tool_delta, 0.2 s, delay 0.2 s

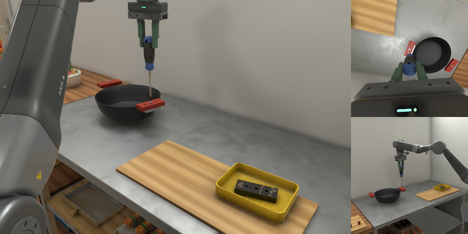R -81 163 907, 0 100 0, -92 0 40, 32. Base. Camera 1312, 0 41 91, 100 -1 0

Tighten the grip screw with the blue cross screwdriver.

R499498500500500402491 B500500500
